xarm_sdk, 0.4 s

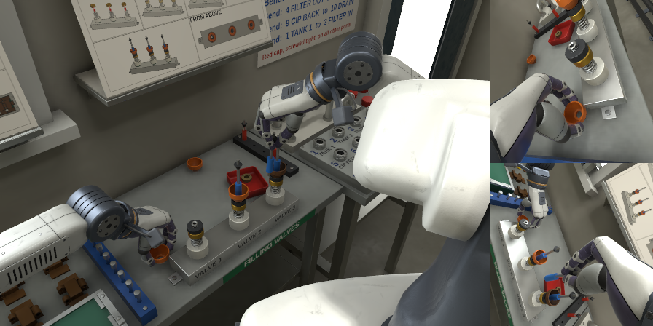R 534 48 1053, 24 6 -97, 20 97 11, 0, tips 15 41 124, 24 51 125, 6 53 125, -10 42 60, -21 40 54. L 461 290 839, -1 0 -100, -85 52 1, 35, tips 15 -21 124, 24 -71 126, 6 -71 126, -9 -40 60, -21 -40 54. Base. Camera -88 152 1484, 79 -6 -61, -8 -100 0
right.set_servo_cartesian([533.6, 48.1, 1052.7, 173.7, 13.0, 167.0])
right.set_gripper_position(0)
right.move_thumb(15.2, 40.9, 124.4)
right.move_index(23.7, 51.1, 125.4)
right.move_middle(5.9, 53.0, 125.4)
right.move_ring(-9.8, 41.8, 59.8)
right.move_little(-21.1, 40.0, 54.2)
left.set_servo_cartesian([461.1, 289.8, 838.9, 179.7, -0.3, -121.6])
left.set_gripper_position(308)
left.move_thumb(14.7, -21.1, 124.5)
left.move_index(23.8, -71.0, 125.6)
left.move_middle(6.0, -70.8, 125.6)
left.move_ring(-9.5, -39.8, 59.7)
left.move_little(-20.9, -39.6, 53.8)
base.move(0.0, 0.0, 0.0)

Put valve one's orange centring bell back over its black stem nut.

right.set_servo_cartesian([533.4, 48.0, 1052.8, 173.7, 13.0, 167.0])
right.move_thumb(15.9, 45.0, 123.0)
right.move_index(22.9, 48.8, 124.6)
right.move_middle(5.8, 50.8, 124.3)
right.move_ring(-10.0, 42.0, 59.2)
right.move_little(-20.7, 39.9, 54.2)
left.set_servo_cartesian([460.9, 282.9, 923.2, 179.8, -0.3, -124.3])
left.set_gripper_position(180)
left.move_thumb(15.8, -33.0, 122.0)
left.move_index(22.9, -64.9, 124.3)
left.move_middle(6.0, -65.2, 124.1)
left.move_ring(-10.4, -40.7, 57.4)
left.move_little(-21.1, -40.8, 51.8)
